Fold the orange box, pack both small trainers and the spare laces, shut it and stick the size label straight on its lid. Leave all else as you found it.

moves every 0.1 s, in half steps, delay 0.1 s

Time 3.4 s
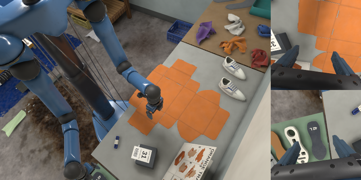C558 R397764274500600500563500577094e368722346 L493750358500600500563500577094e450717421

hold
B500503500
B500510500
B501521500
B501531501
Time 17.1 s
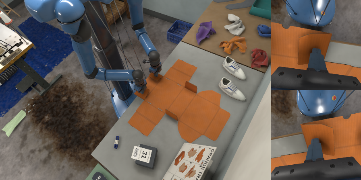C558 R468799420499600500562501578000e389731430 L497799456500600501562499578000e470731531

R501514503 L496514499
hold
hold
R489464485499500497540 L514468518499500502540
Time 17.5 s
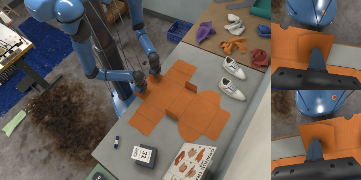C558 R468801420500600500562500578000e390731430 L497801455501600500562499578000e471731530

R474422467498500495540 L533434538499502502540
R464408454493498491540 L547430550500506500540
R458416452490496488540 L557446552500512500540
R466430470489484489540 L557466524500522500530
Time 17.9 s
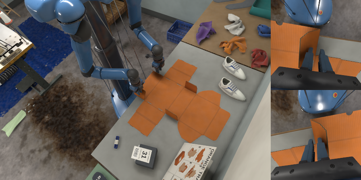C558 R463786412505600496562499579020e383729433 L505789463500600499565501576027e466730533

R479446494488472493540 L552484492503530499500
R495466513490466498528 L549492472503536499500
R505482526493464502500 L543496465501536498500
R509488533494464504500 L539498464501536498500
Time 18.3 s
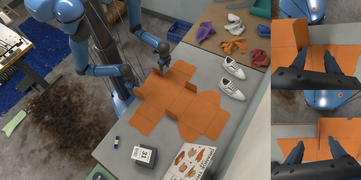C558 R459775413511599491540504591070e375726434 L517786460500600500583500556050e468732523

R507492537494464504500 L539498465500536500500
R509496538495464502500 L537496465500536500500
R510498536495464502500 L535496464500536500500
R511504532495464502500 L531500463500536500500
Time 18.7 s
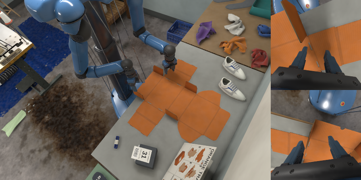C558 R461774422511599489513509599070e376727427 L525785452500600500595500531050e475733514

R513508528495462502500 L526506461500534500500
R512512526497462503500 L516510457501534498500
R512518526497464503500 L511512455501536498500
R510522523495464502500 L505514453498536499500
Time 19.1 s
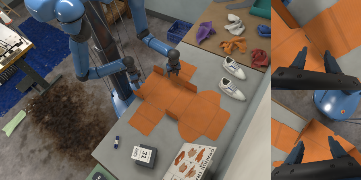C558 R464777427512599489485513598070e378728423 L529787443500600501600500504050e481733506

R512526519495464502500 L501516453498536499500
R513530518495464502500 L501518453500536500500
R511534515494464504500 L499518452500536500500
R514534514494464504500 L499518451500534500500
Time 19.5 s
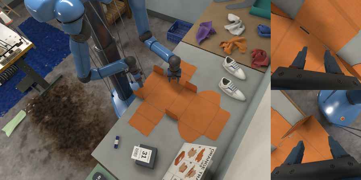C558 R467784431513598488458517589070e381729421 L529791432500600500597500476050e485732499

R514534514497464503500 L499518451500534500500
R511534515497464503500 L501518451498536499500
R511536515495464502500 L499518452498536499500
R512534513495464502500 L499518452500536500500
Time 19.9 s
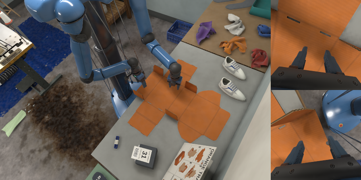C558 R470792435514598488434519573070e385730420 L529796421500600500587500451050e489730490

R512536513495466502500 L500520455500532500500
R508544507497480501500 L502524473500520500500
R504548501500494500500 L501528492
R503538499 L500524500
